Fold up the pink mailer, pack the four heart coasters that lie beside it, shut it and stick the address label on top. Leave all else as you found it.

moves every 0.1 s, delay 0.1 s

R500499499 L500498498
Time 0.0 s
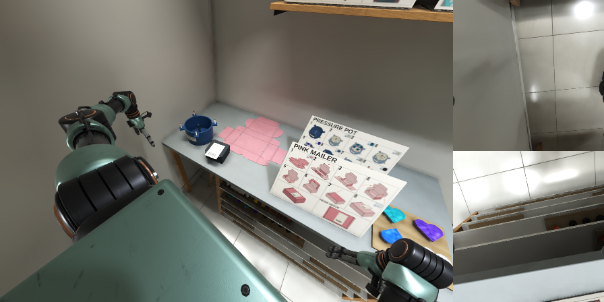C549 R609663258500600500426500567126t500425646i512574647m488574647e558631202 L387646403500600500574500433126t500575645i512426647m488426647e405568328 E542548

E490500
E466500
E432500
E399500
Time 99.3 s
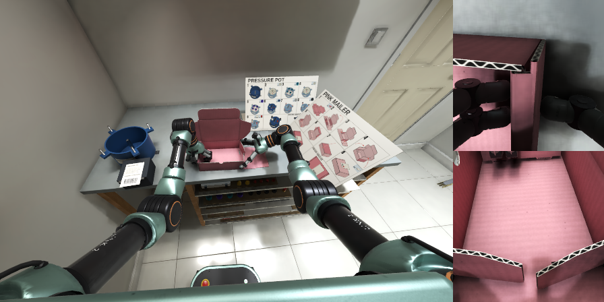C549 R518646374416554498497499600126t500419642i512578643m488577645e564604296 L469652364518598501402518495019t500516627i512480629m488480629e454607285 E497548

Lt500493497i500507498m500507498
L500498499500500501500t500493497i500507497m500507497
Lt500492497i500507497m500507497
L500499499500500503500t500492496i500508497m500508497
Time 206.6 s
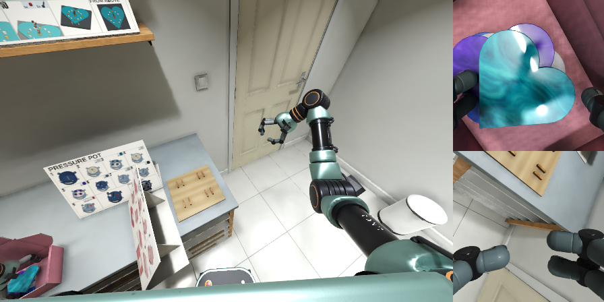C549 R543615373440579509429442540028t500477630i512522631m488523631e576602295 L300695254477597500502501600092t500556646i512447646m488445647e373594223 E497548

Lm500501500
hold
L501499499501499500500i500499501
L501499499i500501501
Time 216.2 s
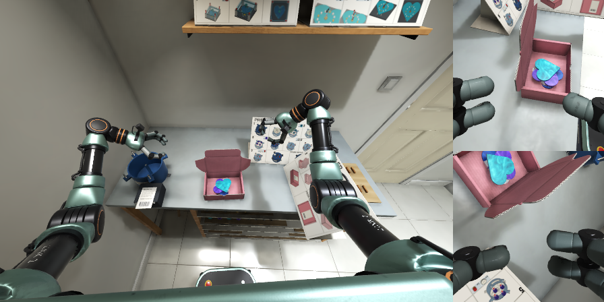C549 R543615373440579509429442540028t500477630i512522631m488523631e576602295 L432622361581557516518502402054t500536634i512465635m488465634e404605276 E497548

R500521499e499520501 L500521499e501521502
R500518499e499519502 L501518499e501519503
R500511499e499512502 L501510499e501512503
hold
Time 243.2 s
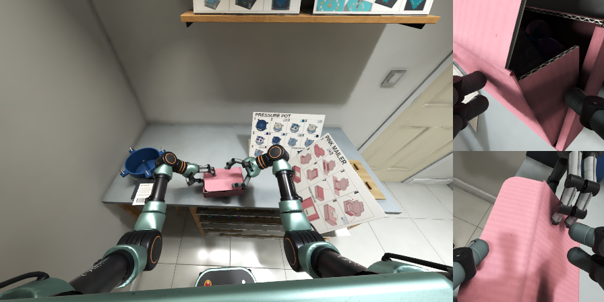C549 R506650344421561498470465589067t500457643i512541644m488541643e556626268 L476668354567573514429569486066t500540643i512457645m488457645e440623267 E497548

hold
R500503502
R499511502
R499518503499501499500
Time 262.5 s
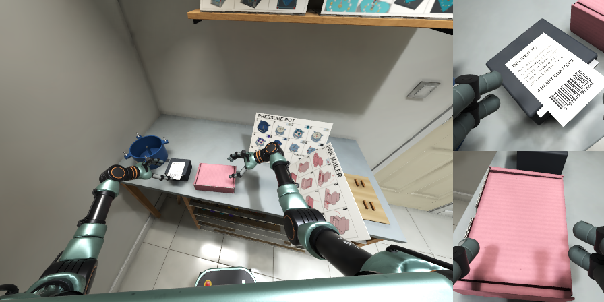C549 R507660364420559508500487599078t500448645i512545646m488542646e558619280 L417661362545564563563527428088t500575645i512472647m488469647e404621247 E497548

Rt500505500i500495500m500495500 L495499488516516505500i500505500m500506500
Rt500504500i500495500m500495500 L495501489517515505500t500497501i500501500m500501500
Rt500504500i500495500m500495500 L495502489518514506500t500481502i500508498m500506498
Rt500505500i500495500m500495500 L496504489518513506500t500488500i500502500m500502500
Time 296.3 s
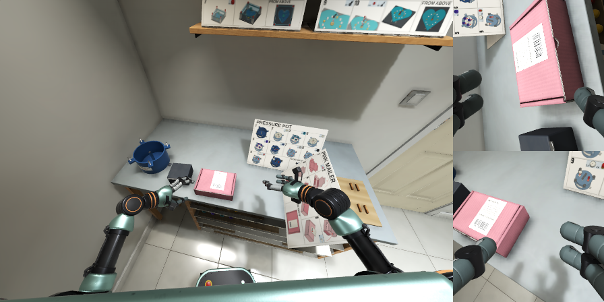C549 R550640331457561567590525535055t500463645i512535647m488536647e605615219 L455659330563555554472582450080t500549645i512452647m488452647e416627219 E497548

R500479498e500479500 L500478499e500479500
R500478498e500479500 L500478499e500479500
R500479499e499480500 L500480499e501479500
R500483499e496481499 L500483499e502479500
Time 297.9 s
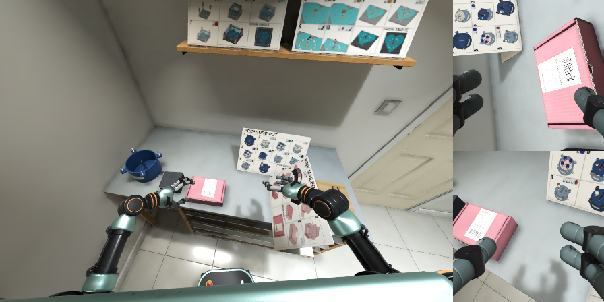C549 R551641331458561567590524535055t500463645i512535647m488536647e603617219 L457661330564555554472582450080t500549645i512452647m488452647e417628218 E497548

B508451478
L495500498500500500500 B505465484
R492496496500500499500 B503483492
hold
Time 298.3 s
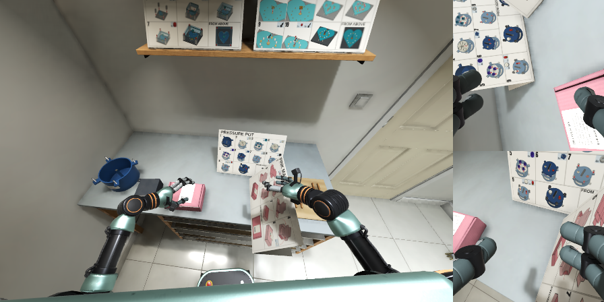C549 R548642331457561567590526535055t500463645i512535647m488536647e598617218 L453660330563556554471581449080t500549645i512452647m488452647e412628217 E497548

hold
hold
hold
hold
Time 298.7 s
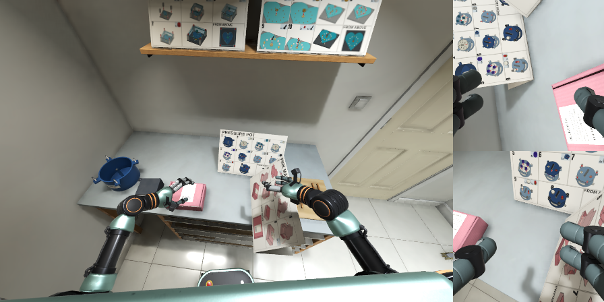C549 R550641331458561567590524535055t500463645i512535647m488536647e605618219 L456661330564555554472582449080t500549645i512452647m488452647e419628219 E497548

hold
hold
L498499498
hold
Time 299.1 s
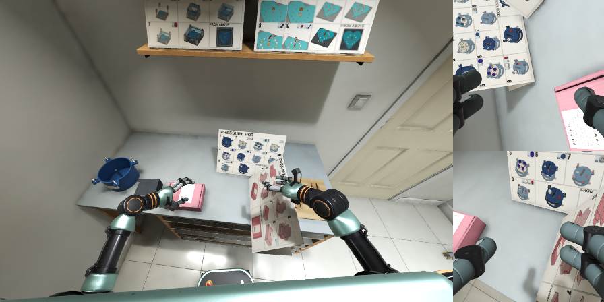C549 R549642331457561567590525535055t500463645i512535647m488536647e602617219 L455660330563556554471581449080t500549645i512452647m488452647e416628219 E497548

hold
R513498497499507500500
R527497495498515501500
R537497492498520502500
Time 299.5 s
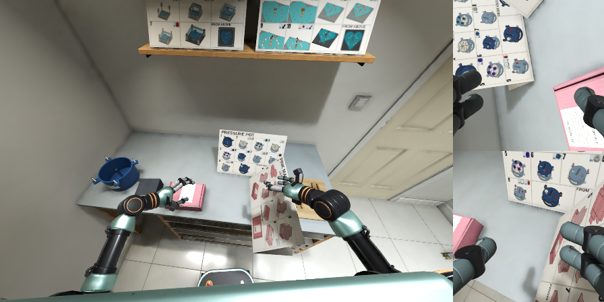C549 R555641330464562569593525526055t500463645i512535647m488535647e609613218 L455660330563555554472581449080t500549645i512452647m488452647e417628219 E497548

R539498492498522502500
R535504491498520504500
R528513492498518507500
R517514493499511507500
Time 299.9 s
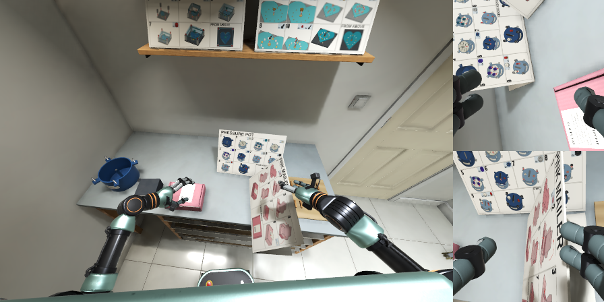C549 R568642328479563575595530501055t500463645i512535647m488535647e621600218 L455660330563556554472581449080t500549645i512452647m488452647e417628219 E497548

R507507496500505503500
hold
hold
hold
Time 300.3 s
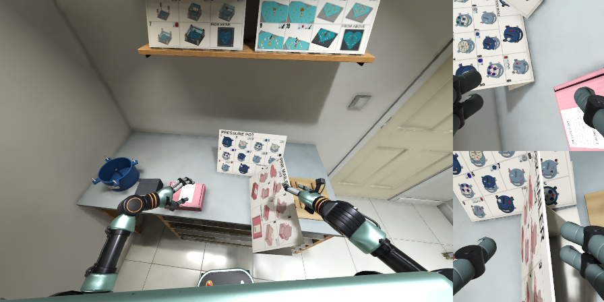C549 R571646327482563576594534494055t500463645i512535647m488535647e623596216 L455660330563556554472581449080t500549645i512452647m488452647e417628219 E497548

hold
hold
R499499500
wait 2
R503507498t500501500i500498500m500498500
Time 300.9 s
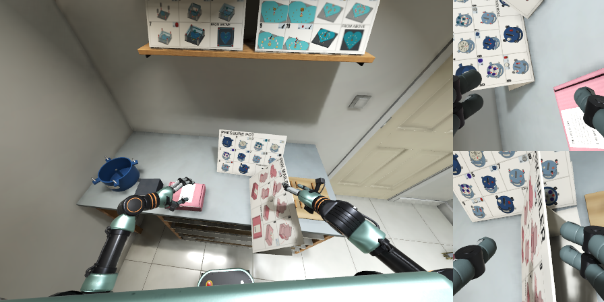C549 R571646327482563576594534494055t500463645i512535647m488535647e623597216 L455660330563556554472581449080t500549645i512452647m488452647e417628219 E497548

R506515498t500509500i500491500m500490500
R507519498t500503500i500497500m500497500 L500499499
R504517498t500512498i500491498m500491498
R500516499t500506500i500493500m500493500
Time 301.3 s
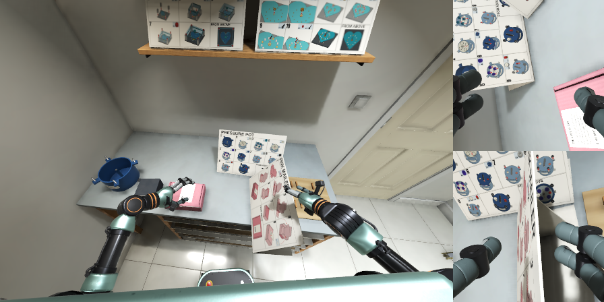C549 R573652327482563576594534494045t500468645i512530647m488530647e619601213 L455660330563556554472581449080t500549645i512452647m488452647e417628219 E497548

R496515499t500511500i500488500m500488500
R494513499t500510501i500489501m500489501
R495511500t500504501i500495500m500495500
R496509500t500504500i500494500m500494500
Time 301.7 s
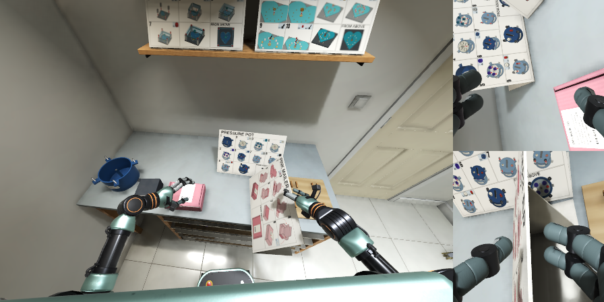C549 R572658327482562576594534494020t500481645i512518647m488518647e610608209 L455660330563556554472581449080t500549645i512452647m488452647e417628219 E497548

R497506499t500505500i500494500m500494500
R498503499
Rt500505500i500494500m500494500
Rt500505500i500494500m500494500
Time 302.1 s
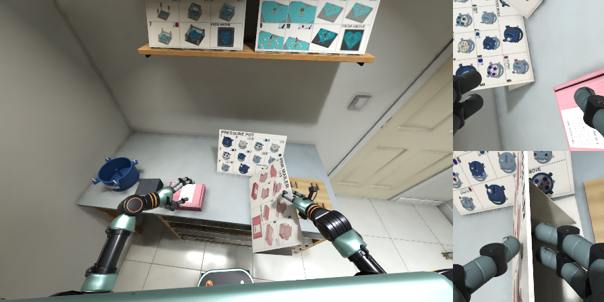C549 R571661327482563576594534494010t500485646i512512647m488512647e607611208 L455660330563556554472581449080t500549645i512452647m488452647e417628219 E497548

Rt500505500i500494500m500494500
Rt500501499i500496499m500496499
Rt500508496i500494497m500494497
Rt500518490i500487493m500487493
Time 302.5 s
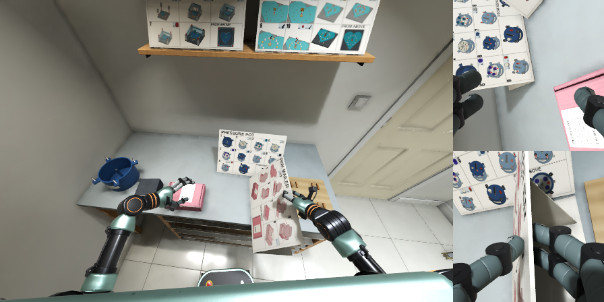C549 R571660327482563576594534494002t500488646i512508647m488507647e607611208 L455660330563556554472581449080t500549645i512452647m488452647e417628219 E497548

Rt500527484i500480488m500481489
Ri500479489
Ri500479489m500482490
R500499499500500500500
hold
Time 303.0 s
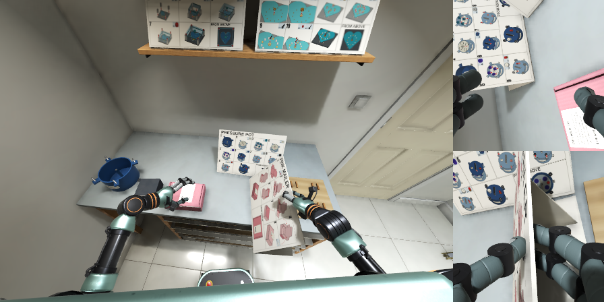C549 R571661327482563576594534494000t500491644i512507646m488504645e607611208 L455660330563556554472581449080t500549645i512452647m488452647e417628219 E497548

hold
hold
R488493499500500497500
R478487500500500495500
R470483501499500493500
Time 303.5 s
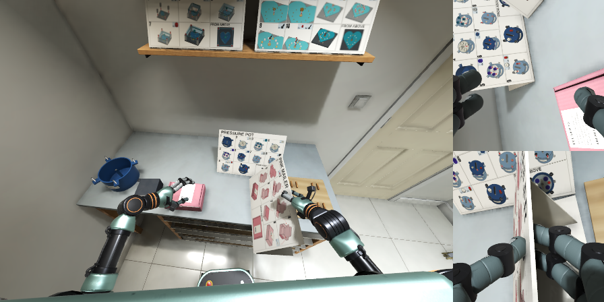C549 R568659327483563576595532494000t500491644i512506646m488504645e604612208 L455660330563556554471581449080t500549645i512452647m488452647e416628219 E497548

R469481501499500492500
R469479501500500493500
R471479501500500496500
R477477500500500498500t500524486m500480489
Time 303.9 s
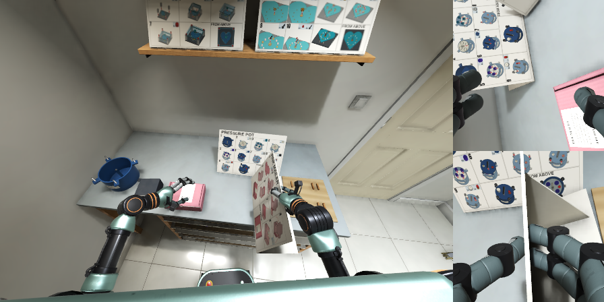C549 R557652328490565575597522494000t500491644i512505646m488505645e579624206 L455660330563556554472581449080t500549645i512452647m488452647e417628219 E497548

R485476500
R494485499
R499493499
hold
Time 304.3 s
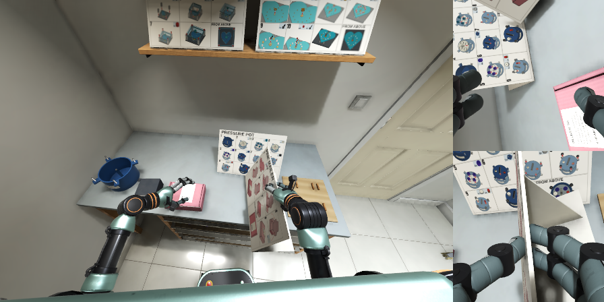C549 R551645328491566575598521494000t500491644i512505646m488505645e561627208 L456660330563555554472581449080t500549645i512452647m488452647e418628219 E497548

hold
R497499499500494500500
R494499499500488500500
R493499500501483500500
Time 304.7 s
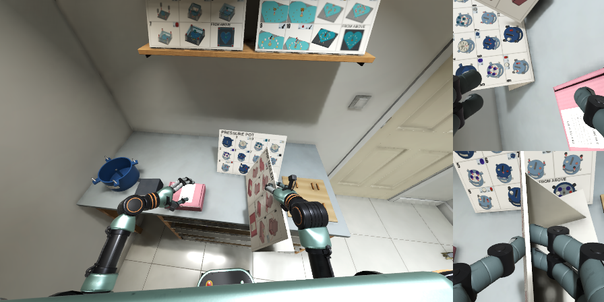C549 R550645329487566574598521499000t500491644i512505646m488505645e562627208 L455660330563556554472581449080t500549645i512452647m488452647e417628219 E497548

R493499500501481500500
R492498501500480500500
R490498501500480500500
R489498501500480500500
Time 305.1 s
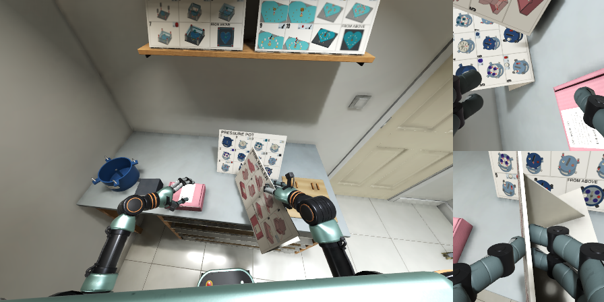C549 R545645329466566567594520528000t500491644i512505646m488505645e583626215 L455660330563556554472581449080t500549645i512452647m488452647e417628219 E497548

R489498501500480500500
R490499501500480501500
R490499501500480501500
R490498502500480500500
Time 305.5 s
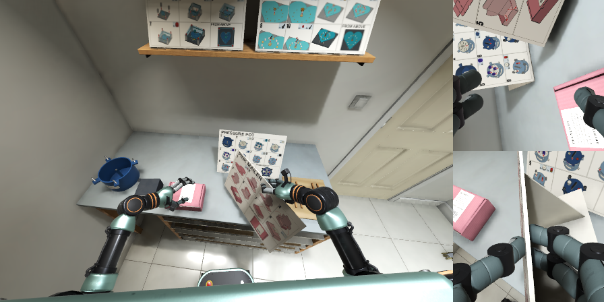C549 R542645330450565556584521551000t500491644i512505646m488505645e591624221 L455660330563556554472581449080t500549645i512452647m488452647e417628219 E497548

R490498503500480500500i500481489m500479488
R490498506500480500500
R490498508500480500500
R490498511500480500500
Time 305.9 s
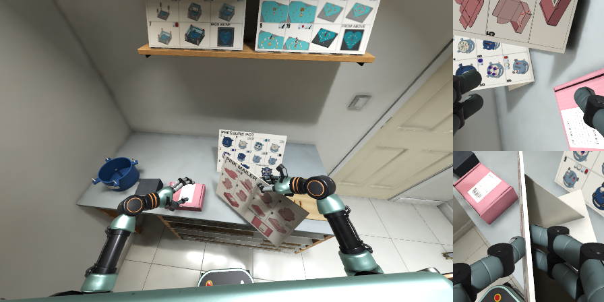C549 R537645332436566540566521572000t500491644i512505646m488505645e592625231 L455660330563556554472581449080t500549645i512452647m488452647e417628219 E497548

R490499512500480500500
R490499513500480500500
R490498514500480500500
R490498513500481500500
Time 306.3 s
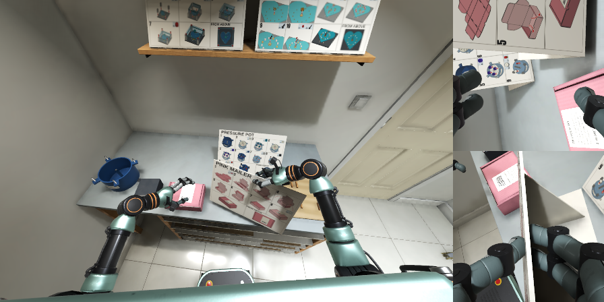C549 R533645337427566520543521588000t500491644i512505646m488505645e586627246 L455660330563556554472581449080t500549645i512452647m488452647e417628219 E497548

R490498513500481500500
R490499513500481500500
R490500512500482500500
R492505509500486500500
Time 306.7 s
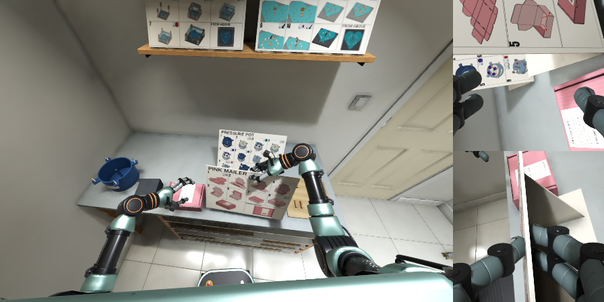C549 R528646343424565497514521597000t500491644i512505646m488505645e575624266 L455660330563556554472581449080t500549645i512452647m488452647e417628218 E497548

R496510507500491500500
R500513510
R501513514499499500500
R502512518498500500500
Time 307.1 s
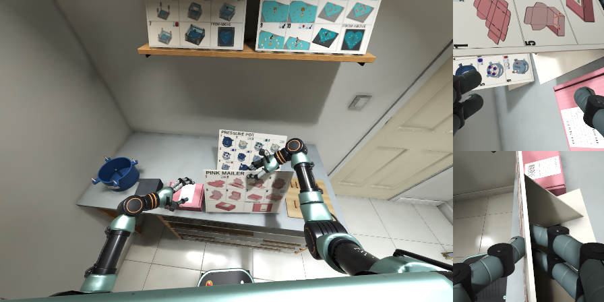C549 R527650346425565490505521598000t500491644i512505646m488505645e572622272 L455660330563556554472581449080t500549645i512452647m488452647e417628218 E497548

R502511520497501500500
R502510521496501500500
R501510520495500500500
R501509518495500500500
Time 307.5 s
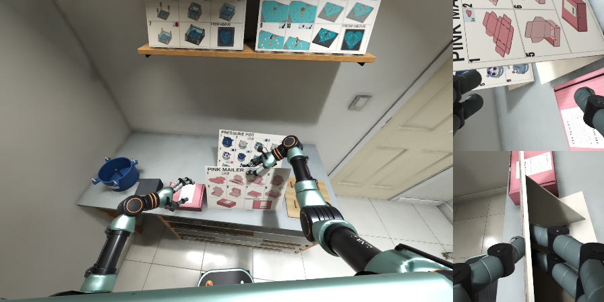C549 R527655355424564487506526596000t500491644i512505646m488504645e570617281 L455660330563556554472581449080t500549645i512452647m488452647e417628218 E497548

R501508516495500500500
R502508515496500499500
R502508514496500499500
R502505508
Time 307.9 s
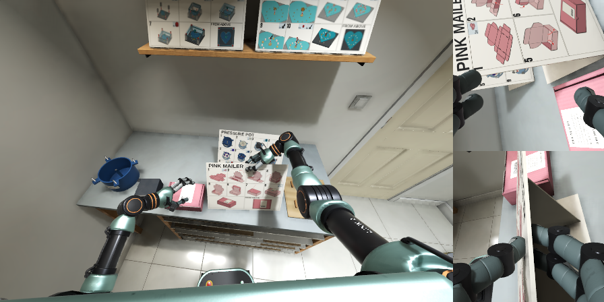C549 R528659362424563482505533594000t500491644i512506646m488504645e567606293 L455660330563556554472581449080t500549645i512452647m488452647e417628218 E497548

Rt500523487m500479487
hold
hold
R500499497t500518491i500484492m500484491
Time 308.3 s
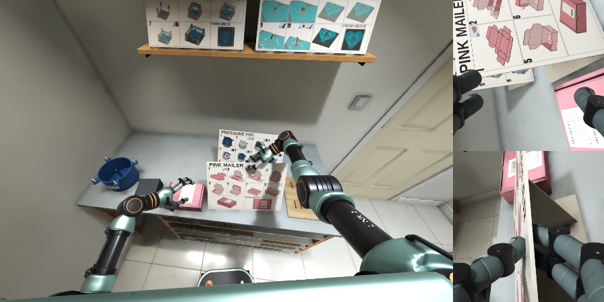C549 R528660364425563481505534594000t500491644i512506646m488504645e567601298 L455660330563556554472581449080t500549645i512452647m488452647e417628218 E497548

Rt500506498i500495498m500494498
Rt500499500i500501500m500501500
Rt500498500i500502500m500502500
Rt500497499i500503499m500503499
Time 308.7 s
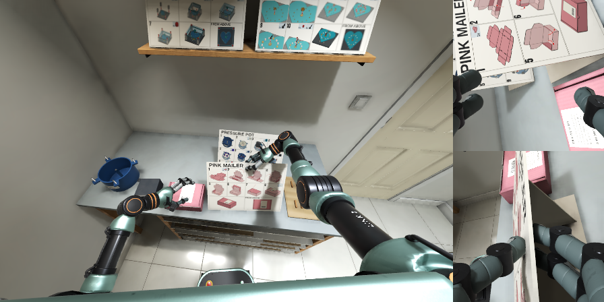C549 R528660364425563481505534594000t500489645i512508646m488506646e567601298 L455660330563556554472581449080t500549645i512452647m488452647e417628218 E497548

Rt500496499i500503499m500503499
Rt500487501i500514500m500516501
Rt500479502i500525500m500527501
Rt500480501i500525500m500526501
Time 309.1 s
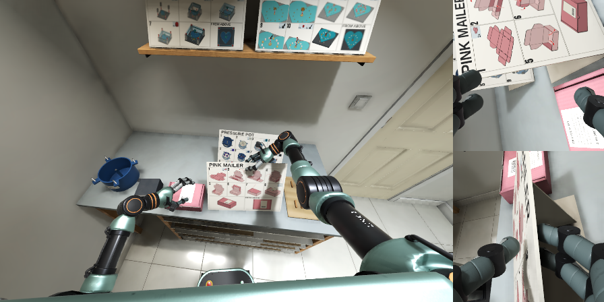C549 R528660364425563481505534594019t500480645i512517646m488516646e567601298 L455660330563556554472581449080t500549645i512452647m488452647e417628218 E497548

Ri500514500m500515500
Rm500505500
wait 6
R500497499
R500495500
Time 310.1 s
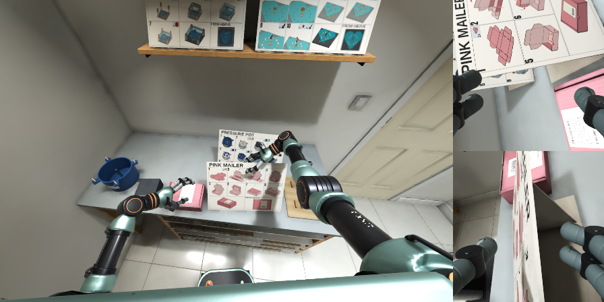C549 R528660364425563481505534594054t500464645i512535646m488535646e567601298 L455660330563556554472581449080t500549645i512452647m488452647e417628218 E497548

R501491502
R501488502
R501485503
R500483503
